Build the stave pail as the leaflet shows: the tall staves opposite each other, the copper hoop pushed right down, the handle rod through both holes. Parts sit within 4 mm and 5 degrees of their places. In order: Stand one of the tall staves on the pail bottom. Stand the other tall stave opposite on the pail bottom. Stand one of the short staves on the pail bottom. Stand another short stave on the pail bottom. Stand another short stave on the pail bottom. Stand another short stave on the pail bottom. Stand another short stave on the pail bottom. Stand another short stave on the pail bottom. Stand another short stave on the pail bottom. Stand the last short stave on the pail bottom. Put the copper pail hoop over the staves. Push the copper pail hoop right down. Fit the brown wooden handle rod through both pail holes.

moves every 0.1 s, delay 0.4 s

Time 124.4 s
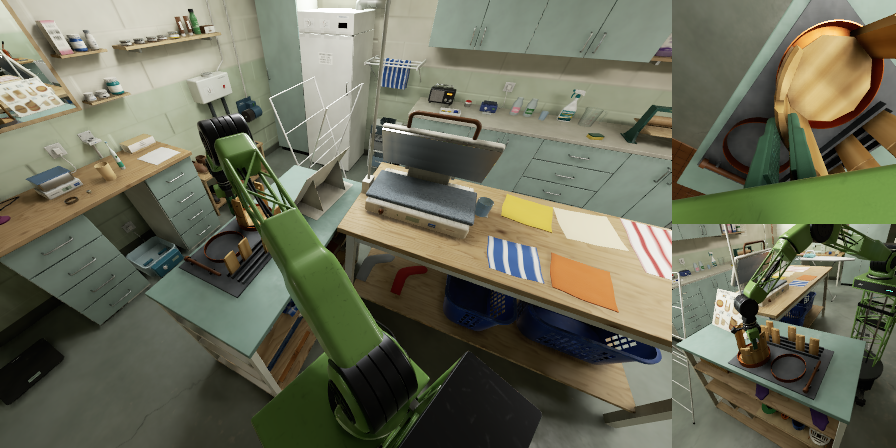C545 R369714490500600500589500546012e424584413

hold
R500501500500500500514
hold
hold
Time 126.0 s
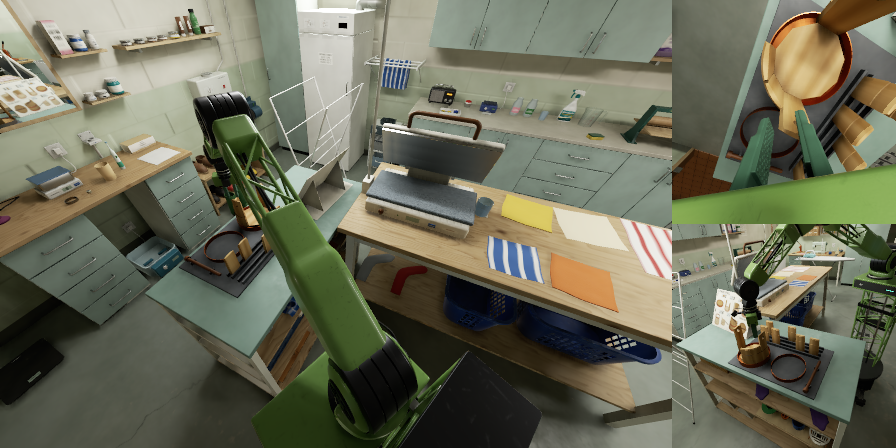C545 R379691485500600500599500515029e432561407

R544528479500521500503
R538534482500520500500
R529533486499516500500
R520526490499511499500
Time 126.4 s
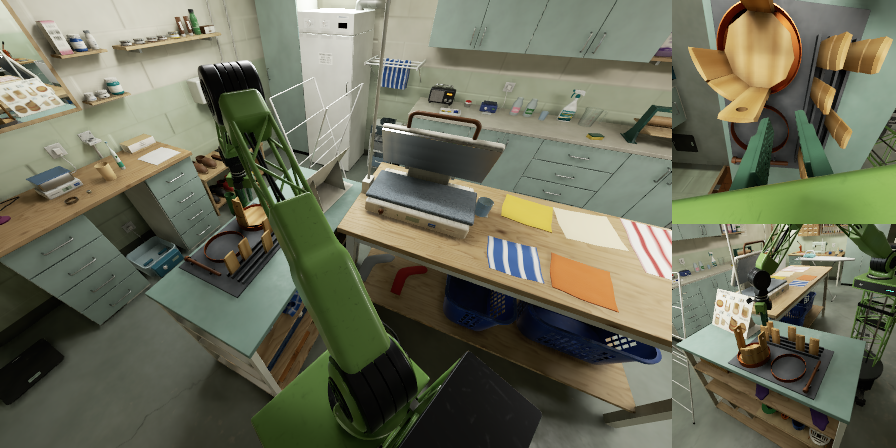C545 R401693475500600500598500481029e443548405

R510514495500506499500
R503504498
hold
hold
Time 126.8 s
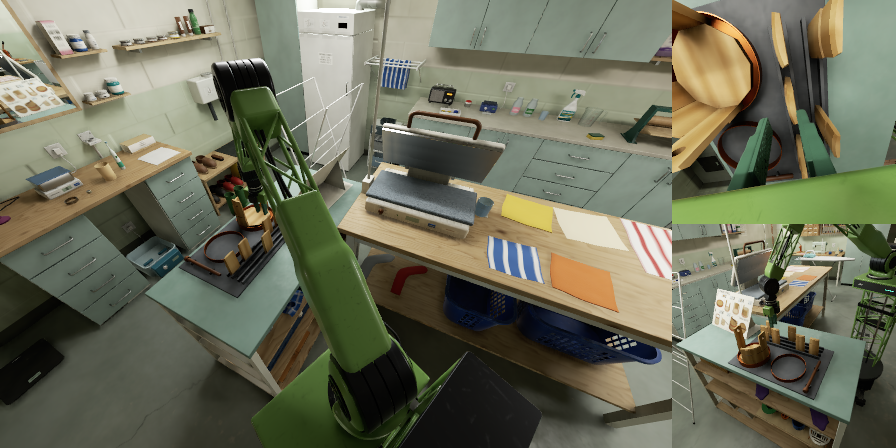C545 R414707468500600500590500457032e447550408

R500509501
R500519501
R500522500
R500518500
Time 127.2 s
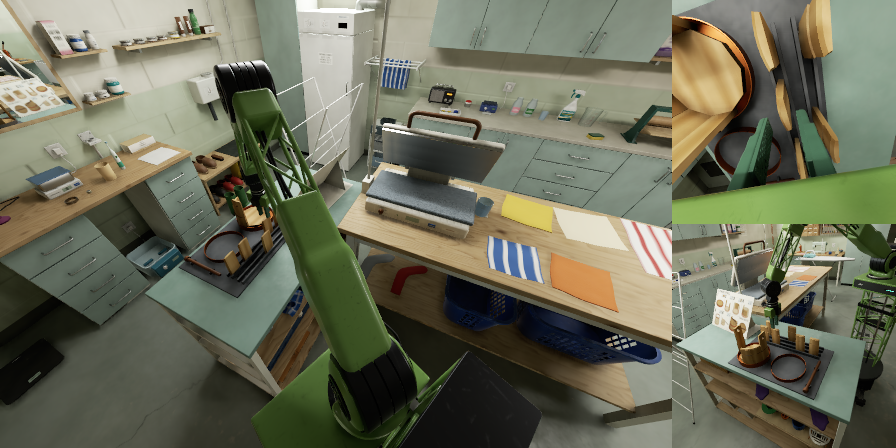C545 R415708468500600500590500456032e447550409

R500511500
R500507500500500500476
R500503500
hold
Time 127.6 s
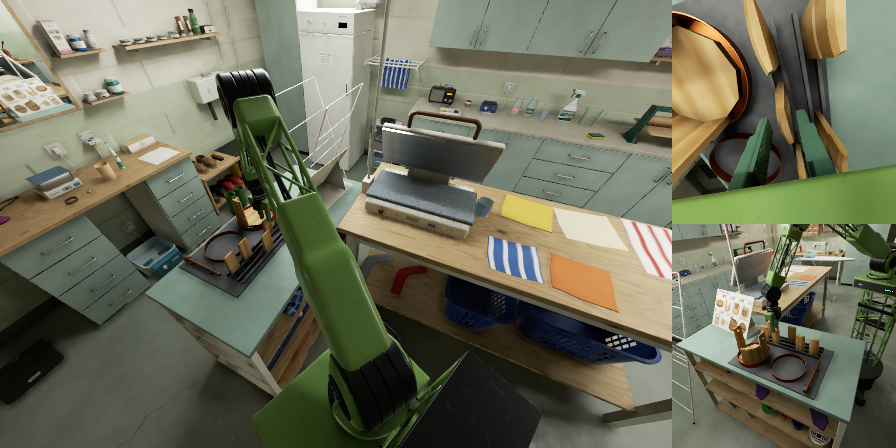C545 R415716468500600500590500456032e445556412

hold
hold
hold
R500497500500500500496
